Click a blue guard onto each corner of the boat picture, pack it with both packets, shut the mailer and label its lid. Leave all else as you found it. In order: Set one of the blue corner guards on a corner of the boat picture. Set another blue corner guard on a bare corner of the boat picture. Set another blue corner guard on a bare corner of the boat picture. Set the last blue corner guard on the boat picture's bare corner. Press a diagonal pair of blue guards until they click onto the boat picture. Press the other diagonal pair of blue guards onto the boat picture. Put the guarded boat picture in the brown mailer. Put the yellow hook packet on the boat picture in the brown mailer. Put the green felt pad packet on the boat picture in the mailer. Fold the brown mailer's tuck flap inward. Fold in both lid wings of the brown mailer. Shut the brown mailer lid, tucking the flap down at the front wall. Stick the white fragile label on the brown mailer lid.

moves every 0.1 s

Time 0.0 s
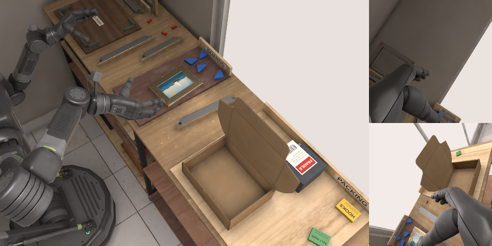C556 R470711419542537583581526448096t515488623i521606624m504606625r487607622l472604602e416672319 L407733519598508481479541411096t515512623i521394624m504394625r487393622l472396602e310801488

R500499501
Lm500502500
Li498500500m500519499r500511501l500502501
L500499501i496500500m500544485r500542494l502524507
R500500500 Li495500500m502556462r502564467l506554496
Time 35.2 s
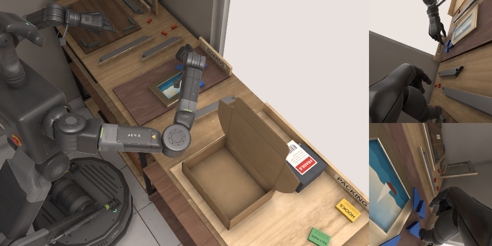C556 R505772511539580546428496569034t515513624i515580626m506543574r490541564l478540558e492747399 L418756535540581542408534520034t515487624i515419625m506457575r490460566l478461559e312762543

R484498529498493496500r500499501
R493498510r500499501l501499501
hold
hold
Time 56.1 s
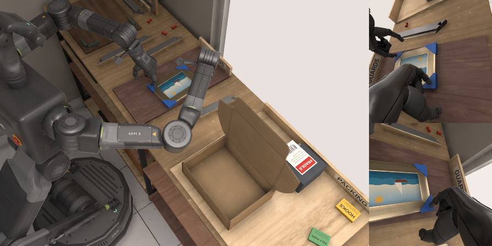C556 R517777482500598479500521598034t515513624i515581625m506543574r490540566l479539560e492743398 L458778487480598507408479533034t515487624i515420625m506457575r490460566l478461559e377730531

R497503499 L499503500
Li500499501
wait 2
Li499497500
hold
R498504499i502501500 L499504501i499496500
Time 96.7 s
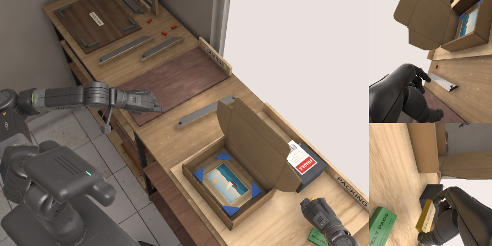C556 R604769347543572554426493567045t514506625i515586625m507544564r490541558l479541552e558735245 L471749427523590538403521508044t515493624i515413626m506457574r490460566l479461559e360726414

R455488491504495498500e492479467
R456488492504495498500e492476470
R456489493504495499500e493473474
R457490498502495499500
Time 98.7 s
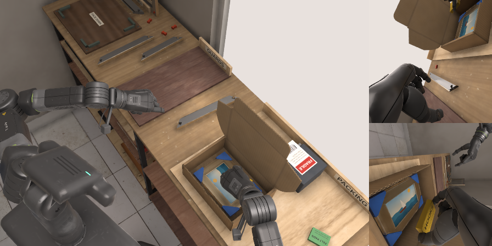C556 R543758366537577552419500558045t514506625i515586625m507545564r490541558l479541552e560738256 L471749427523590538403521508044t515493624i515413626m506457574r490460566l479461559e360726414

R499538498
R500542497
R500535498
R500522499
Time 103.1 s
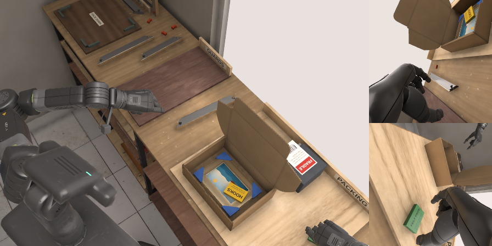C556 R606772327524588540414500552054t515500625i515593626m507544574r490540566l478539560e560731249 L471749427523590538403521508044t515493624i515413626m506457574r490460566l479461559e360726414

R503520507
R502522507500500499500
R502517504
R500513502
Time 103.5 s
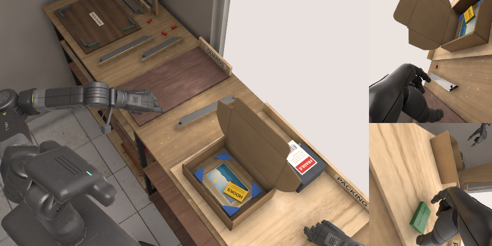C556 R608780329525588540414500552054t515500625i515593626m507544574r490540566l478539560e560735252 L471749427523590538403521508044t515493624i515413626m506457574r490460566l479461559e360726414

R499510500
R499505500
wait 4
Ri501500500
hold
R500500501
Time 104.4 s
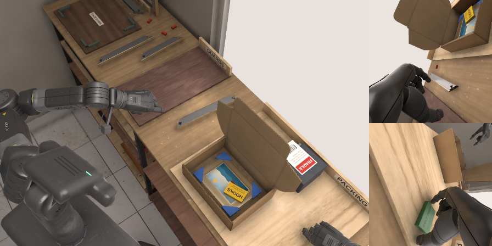C556 R608783330525588540414500552054t515500625i515594625m507544574r490540566l478539560e560736253 L471749427523590538403521508044t515493624i515413626m506457574r490460566l479461559e360726414

hold
R499500500i500499500
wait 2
R500501500
R500502500
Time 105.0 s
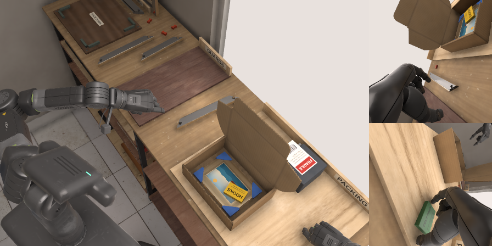C556 R608783330525588540414500552054t515500625i515593625m507544574r490540566l478539560e560736253 L471749427523590538403521508044t515493624i515413626m506457574r490460566l479461559e360726414

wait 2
R500500500
R500499500t501502500i501497500
Rt501504500i501495500
Ri500494500
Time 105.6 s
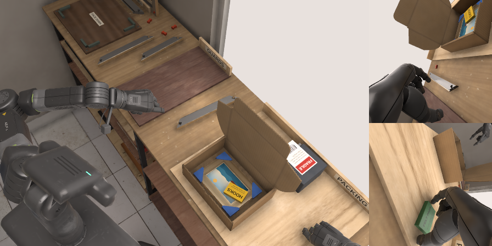C556 R608783330525588540414500552051t515502624i515592625m507544574r490540566l478539560e560736253 L471749427523590538403521508044t515493624i515413626m506457574r490460566l479461559e360726414

Rt500504500i500494500
Rt500505500i500494500
Ri500494500
Rt500504500i500494500
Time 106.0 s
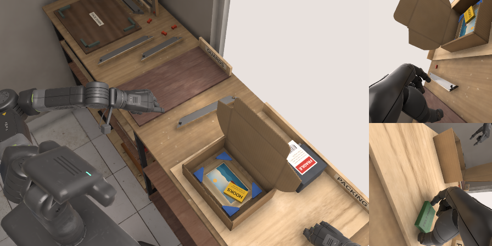C556 R608783330525588540414500552044t514506624i514586625m507544574r490540566l478539560e560736253 L471749427523590538403521508044t515493624i515413626m506457574r490460566l479461559e360726414

Rt501504500i501494500
Rt501504500i501494500
Rt501504500i501494500
Rt501500500i500499500
Rt501504500i501495500m500500499r500500499l501500499
R499498500t501507500i501493500m500500497r500500497l501500497
R498487501e502492497
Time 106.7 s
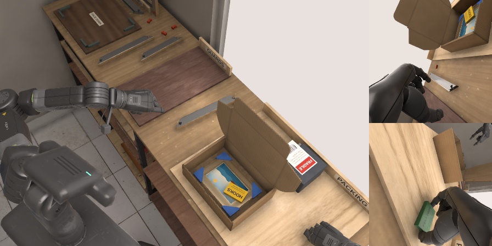C556 R608783330525588540414500552038t515509624i515581625m507544573r490540565l479539558e560736253 L471749427523590538403521508044t515493624i515413626m506457574r490460566l479461559e360726414

R495475502500501500500t500508500i501492500m500500497r500500497
R481471507500502500500m500500497r500500497l500500498
R466476513500503500500m500500497l500500498
R457479516501503499500m500500497r500500497l500501498
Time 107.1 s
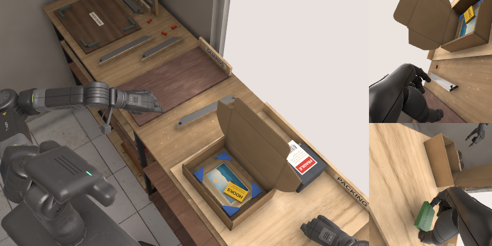C556 R601774332526588539416501554038t515509625i515580626m507544569r490540562l479539555e560732247 L471749427523590538403521508044t515493624i515413626m506457574r490460566l479461559e360726414

R456480517501503499500
R457481518501503499500m500500497r500501497l500501498
R459482520500503499500
R461483524499502498500
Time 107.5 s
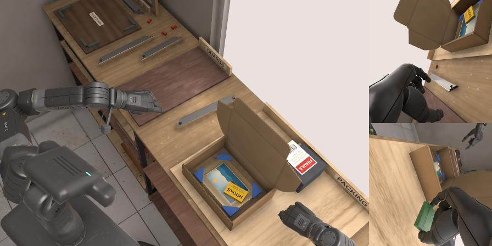C556 R584766340529588538418502558038t515509625i515580626m507544566r490541559l478541553e558728241 L471749427523590538403521508044t515493624i515413626m506457574r490460566l479461559e360726414

R464483528497501497500e506501515
R467483532496500496500i500493499m500501499r500501499l500501499
R468483534496500495500
R467484535496500495500
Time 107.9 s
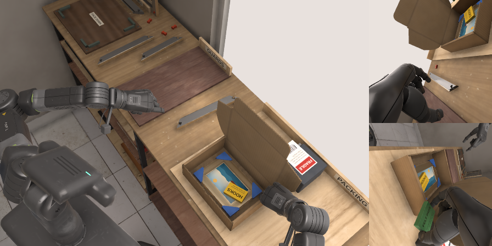C556 R570760352535587534419510558038t515509625i515580625m507545565r490541558l478541552e561730251 L471749427523590538403521508044t515493624i515413626m506457574r490460566l479461559e360726414

R467485534496500496500
R465489532498499498500
R464494530500498501500
R462498528502498503500
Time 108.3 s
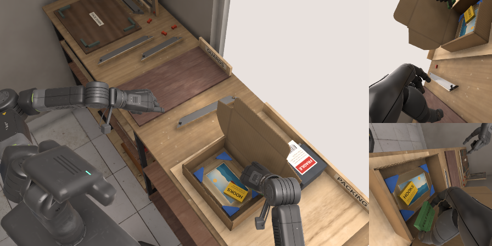C556 R556756365537587531419514557038t515509625i515580625m507545565r490542558l478542552e563733267 L471749427523590538403521508044t515493624i515413626m506457574r490460566l479461559e360726414

R462500527503497504500
R462502526504497505500
R462502526504497506500
R462503526504497506500
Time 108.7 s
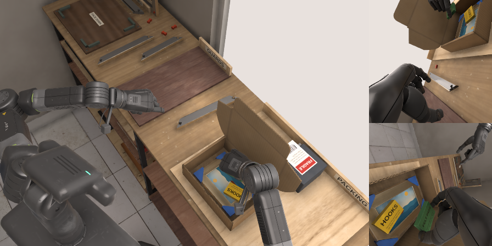C556 R540756377530588536416506554038t515509625i515580625m507545565r490542558l478542552e562738278 L471749427523590538403521508044t515493624i515413626m506457574r490460566l479461559e360726414

R464503525504497505500
R477501516503498503500
R490500506
R499499499
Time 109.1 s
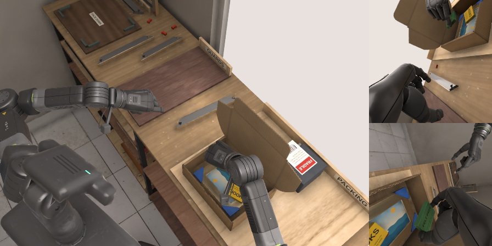C556 R530757384525588540415501552038t515509625i515580625m507545565r490542558l478542552e559742286 L470749427523590538403521507044t515493624i515413626m506457574r490460566l479461559e360726414

hold
hold
hold
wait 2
R501499498
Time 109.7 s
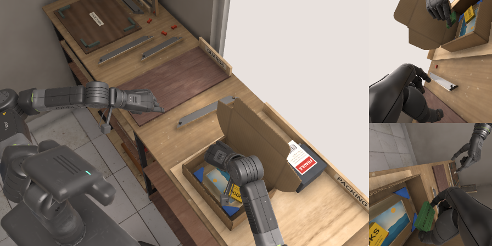C556 R530757384525588540415500552038t515509625i515580625m507545565r490542558l478542552e559742286 L470749427523590538403521508044t515493624i515413626m506457574r490460566l479461559e360726414

hold
hold
hold
R500516499
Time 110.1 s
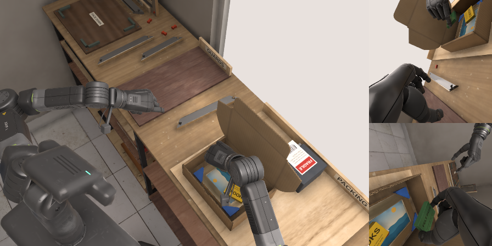C556 R530757384525588540415500552038t515509625i515580625m507545565r490542558l478542552e559742285 L471749427523590538403521508044t515493624i515413626m506457574r490460566l479461559e360726414

R500534499
R501543498e494514488
R501539498
R500528499
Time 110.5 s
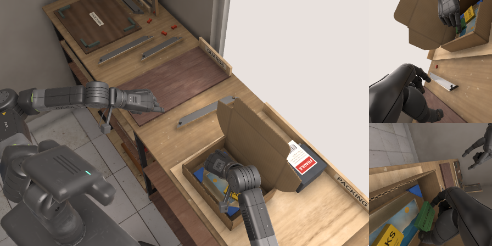C556 R530772384525588540415500552038t515509625i515580625m507545565r490542558l478542552e557747281 L471749427523590538403521508044t515493624i515413626m506457574r490460566l479461559e360726414

R500517499
R500509499
R500508499t501506500i500495500r500501500
R500505499t500502500i500498500r500501500
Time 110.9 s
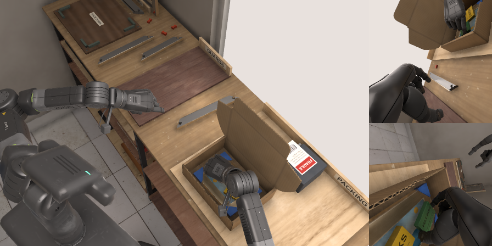C556 R530778383525588540415500552038t515509625i515580625m507545565r490542557l478542552e556749280 L470749427523590538403521508044t515493624i515413626m506457574r490460566l479461559e360726413

Rt500499500i500501500r500499500
Rt500498500i500501500r500499500
Rt500498500i500502500
Rt500498500i500502500
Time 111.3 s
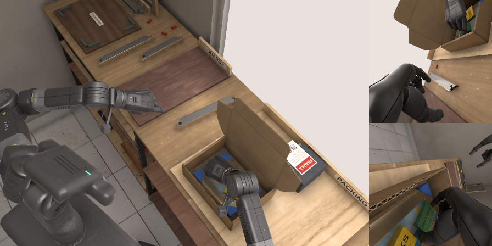C556 R530779383525588540415500552041t515507625i515582625m507545565r490541558l478542552e556749280 L471749427523590538403521508044t515493624i515413626m506457574r490460566l479461559e360726413

Rt500495500i500507500m500500502r500500501l500499501
Rt500495500i500508500m500499505r500499504l500498504
Rt500497500m500499507l500499503
Rm500499506l500500503
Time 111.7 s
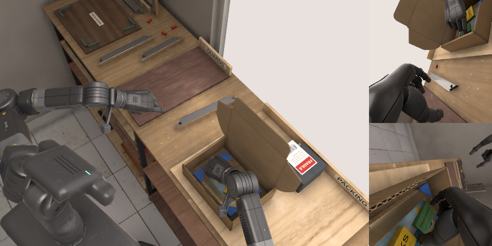C556 R530779383525588540415500552049t515503625i515589625m507544569r490540561l478540555e556749280 L471749427523590538403521508044t515493624i515413626m506457574r490460566l479461559e360726413

R500497499t500501500m500500504r500500502l500500503
R500489499m500500503r500500502l501500502
R500478499
R500462500r500500502l501500501
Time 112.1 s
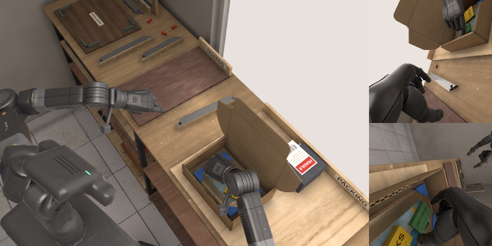C556 R530775383525588540415500552049t515503625i515590625m507544574r490540563l478540557e557748281 L471749427523590538403521508044t515493624i515413626m506457574r490460566l479461559e360726413

R500451499500501500500t500502500i500497500r500500503l500499502
R504453495500504501500l500499502
R508464490501508502500t501507500i501493500m500500497r500501499l500500499
R514478484502513503500t501500500i500499500m499500500r500500501l500500501
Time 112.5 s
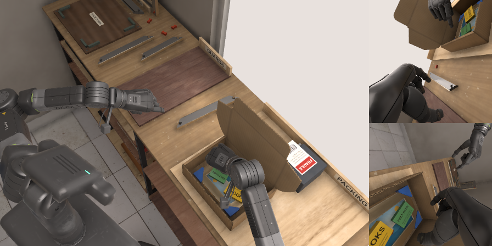C556 R532758382526588539418499557045t515506625i515586625m507544574r490540565l479539559e560741282 L470749427523590538403521508044t515493624i515413626m506457574r490460566l479461559e360726413

R518486480503517504500t500505500i500495500m500500499r499500500l501500500
R520491478503519505500t500499500i500503500m500500502r500500501l500500501
R519493478504519505500i500502500
R519493478504518505500t500498500
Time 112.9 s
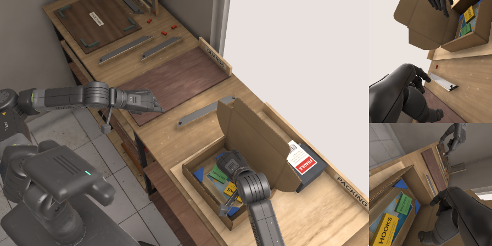C556 R540753373530588536435491575043t515508625i515586625m506544574r490540566l479539559e561740270 L471749427523590538403521508044t515493624i515413626m506457574r490460566l479461559e360726413

R519493478503518505500
R520492479503519505500
R520493479503519504500
R520493479503519504500
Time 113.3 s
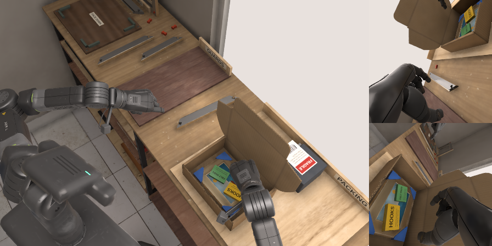C556 R548750365533589532458483589044t515507625i515587625m506544574r490540566l478539559e561737258 L471749427523590538403521508044t515493624i515413626m506457574r490460566l479461559e360726413

R518493480503517504500
R512495487502511503500
hold
R500499500500501500500
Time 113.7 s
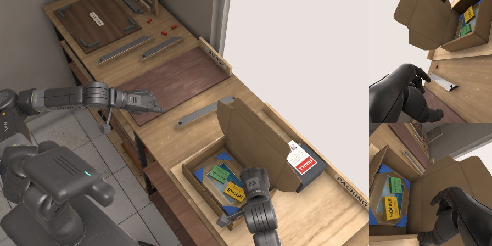C556 R553749359534589529474479594044t515507625i515587625m506544574r490540566l478539559e560734251 L471749427523590538403521508044t515493624i515413626m506457574r490460566l479461559e360726413

hold
hold
B500499495
B500497481
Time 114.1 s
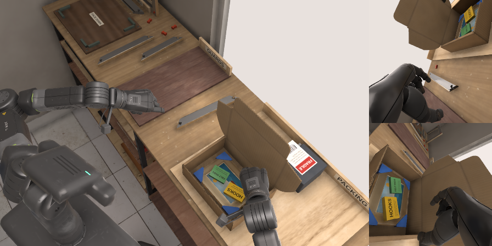C556 R553749359534589529475479594044t515507625i515587625m506544574r490540566l478539559e560734250 L471749427523590538403521508044t515493624i515413626m506457574r490460566l479461559e361726414

B501494463
B501492449
B501491444
B501492448
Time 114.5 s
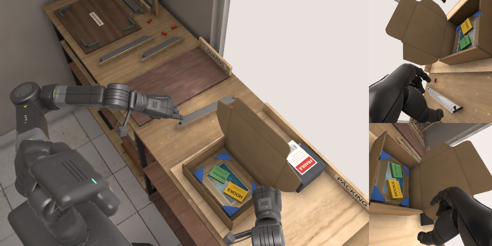C556 R562749341538589524488480597044t515507625i515587625m506544574r490540566l478539559e554734233 L490749420528590535405521521044t515493624i515413626m506457574r490460566l479461559e379726422

B501494460
B500497477
hold
hold
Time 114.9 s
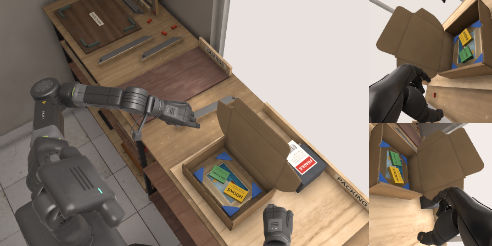C556 R566749329540589521496479598044t515507625i515587625m506544574r490540566l478539559e549734222 L501749414530590532407521529044t515493624i515413626m506457574r490460566l479461559e390726425

hold
hold
hold
R503493504505497505500 L506493501494503496500
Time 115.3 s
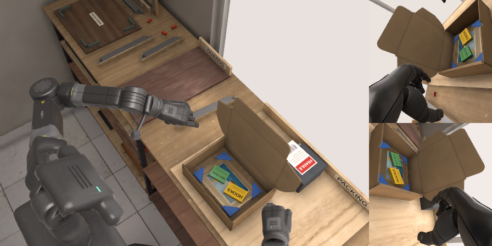C556 R566749330540589521496479598044t515507625i515587625m506544574r490540566l478539559e549734223 L501749414531590532407521529044t515493624i515413626m506457574r490460566l479461559e390726425

R505487509511495510500 L510487502488505492500
R507483511514494512500 L513483504484506490500
R507483511514494513500 L513483504484506490500
R508484511514494513500 L513484504484506490500
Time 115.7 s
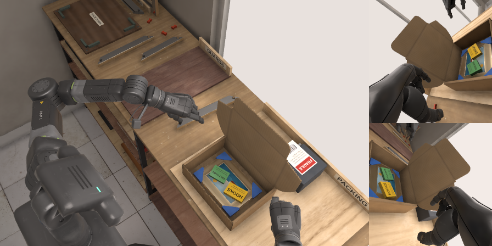C556 R568743335523589538493463592044t515507625i515587625m506544574r490540566l478539559e548735222 L506743415543589512413538530044t515493624i515413626m506457574r490460566l479461559e389725425

R508484512514494512500 L513484504485506490500
R508484512514494512500 L514484504485506490500
R507485511514494512500 L514484504484506489500
R507485511514494513500 L514485503484506489500
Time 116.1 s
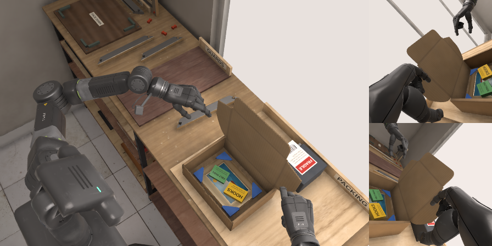C556 R570737340504583556493444583044t515507625i515587625m506544574r490540566l478539559e548739226 L512736416556582489422556527044t515493624i515413626m506457574r490460566l479461559e392730425

R507484511514494513500 L513485503484506490500
R507485512514494512500 L513485503485506490500
R506486512514494512500 L513485503485506490500
R506486512514494513500 L513486503484506490500
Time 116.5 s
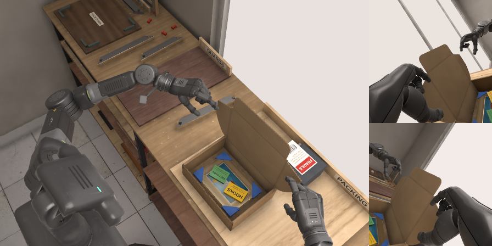C556 R573730346484569571498428569044t515507625i515587625m506544574r490540566l478539559e548747235 L518730416565569467433572519044t515493624i515413626m506457574r490460566l479461559e400739423

R506485512514494513500 L513486503484506490500
R506485512514494512500 L514486502485506490500e527519493
R506485512514494512500 L514485502485506490500e528517492
R506486512514494512500 L514485502485506490500e529516491
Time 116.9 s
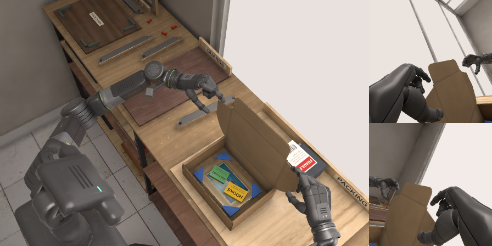C556 R575724351467549581507416554044t515507625i515587625m506544574r490540566l478539559e547754247 L524724417569549448446584507044t515493624i515413626m506457574r490460566l479461559e411747420

R506486512514494512500 L514486502484506490500
R505486512514494512500 L514485502484506489500
R505486512513495512500 L513487501486506490500e535517484
R503491508508497508500 L508491500491504494500e524512488
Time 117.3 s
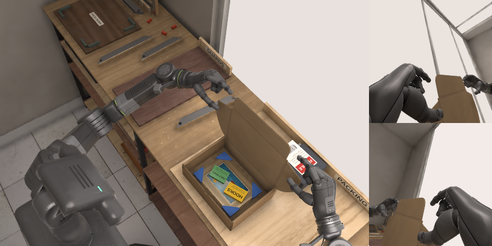C556 R577717357453526585518409538044t515507625i515587625m506544574r490540566l478539559e546759260 L530717418570526433458591492044t515493624i515413626m506457574r490460566l479461559e425754415

hold
hold
hold
hold
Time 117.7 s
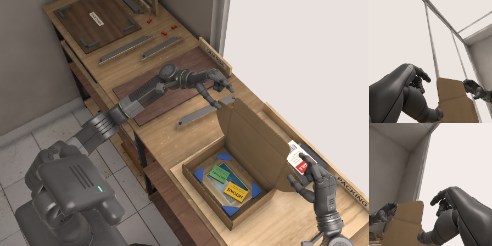C556 R577716358452523585520409536044t515507625i515587625m506544574r490540566l478539559e545759262 L531716417569523431460591490044t515493624i515413626m506457574r490460566l479461559e427755414

hold
hold
R499499500 L501499498
hold
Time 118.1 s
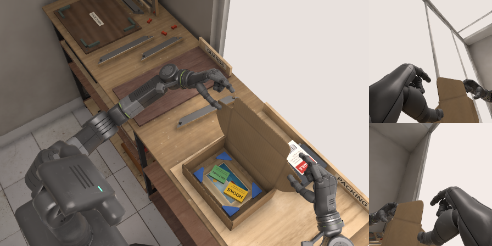C556 R577717358452523585521409536044t515507625i515587625m506544574r490540566l478539559e545759262 L531717418569523432460591490044t515493624i515413626m506457574r490460566l479461559e427755414

hold
hold
R495500509500499501500 L503500495499499500500
R491502518 L508502490499499501500
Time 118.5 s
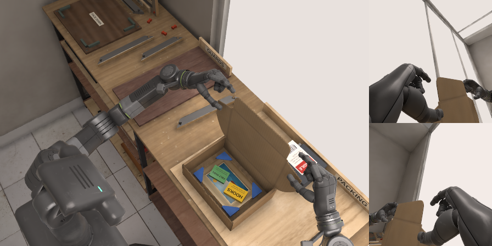C556 R577717359452523584521409536044t515507625i515587625m506544574r490541566l478539559e545759263 L532717417570523432460591489044t515493624i515413626m506457574r490460566l479461559e427755414

R487503524e498500513 L514504485
R486503524 L517504482500500500500
R490501515502500496500 L512501486503500496500
R495500504505500492500 L503499493506500493500
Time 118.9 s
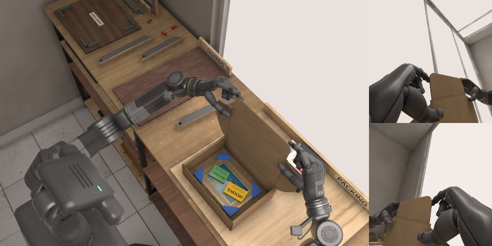C556 R572718368451523584519409536044t515507625i515587625m506544574r490541566l478539559e544760268 L538719411570523432461591490044t515493624i515413626m506457574r490460566l479461559e432757411

R498498499507501490500 L498498498508500491500
R497498498507500489500 L498498498509500490500
R496499498507500488500 L497499497510500490500
R495500497508500486500 L496500496512500489500
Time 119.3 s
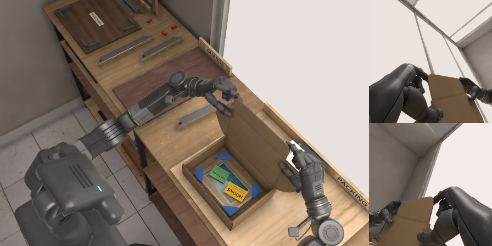C556 R571718368455521587505404526044t516506625i515587625m506544574r490541566l478539559e543760272 L537718410573521435473596501044t515493624i515413626m506457574r490460566l479461559e435758409

R494501496508500485500 L495502494512500489500
R494502496507500485500t498500500 L495502494513500489500e505500499
R493503498506500484500t497499499 L496503493514500490500i501501500e503498501
R493503499505501482500 L497503492516499491500
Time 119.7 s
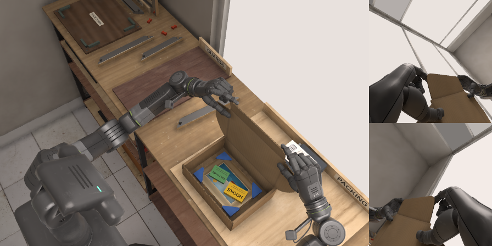C556 R569719366460521589485403516043t519508625i514588625m506544574r490540566l478539559e542761274 L536719409576521439488598519044t518492624i514411625m506457574r490460566l479461559e437759408

R493504500503502481500i501499500 L498504491518499493500t496502500
R492505500501502480500t494497500i502499500 L499505491520498494500i502503500
R492505500500502480500t494496500 L499505491520498495500t494503500
R492505501500502479500t493495500i502499501e507493494 L499505491520498495500t494504499
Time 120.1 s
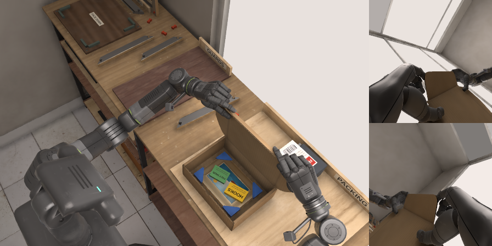C556 R566721366469528591460410515042t518509624i515588625m506544574r490541566l478539559e543759274 L535721406580528447496590542042t518491625i514413625m506457574r490460566l479461559e436757409

R492504501498502479500i501499501 L500504492520498496500t494505499
R493504501497502480500t494494500i501498501 L500504492520498498500t494505499
R492504502496501481500t493494500 L499504492520499499500i502501501
R492505503496501481500i500499500 L500505492520499499500t494504500
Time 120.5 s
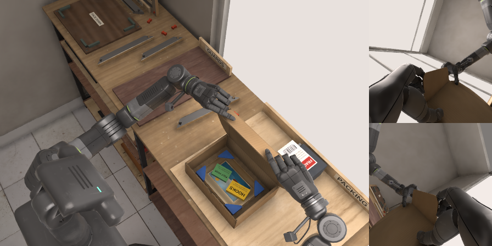C556 R564723366480538590437424518043t517507625i516587626m506543572r490541566l478539559e546756271 L534723404582538458498576565043t516493624i516413625m506457573r490460566l479461559e435754412

R492505503496502480500t495498500i500501500 L501505492520498499500i501501501
R492506503496502480500t498505500i500497500m500501501r500500499l501500499 L501506492520498499500t494504499
R492506503496503480500t499508500i500495500m500501498r500500497l501500497 L501506492520497499500m500499503e493491509
R494506502496503481500m500500497 L501507493520497499500t497501500i500501500
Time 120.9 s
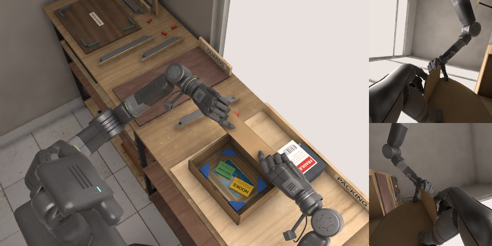C556 R562725368494547588420445524040t515509625i515585626m506544572r491541565l479540558e549754269 L535726401584547472497556583044t514494624i516413626m506457574r490460566l479461559e433751415

R495507501496503482500t500497499i500502499m500500502r500500502l500500501 L501507495519497499500t501493501i500506500m500500499r500500498l500500499
R495506501496502484500i500505499r499500502l500500502 L500505496516498499500m500500497r500500497l500500498
R497498499499500496500 L498498499504500499500t501493500i500506500r500500497l501500497
R501489495502498509500i501503500r500500501 L495490502491502500500t501504500i500497500m500500501r500500501l500500501
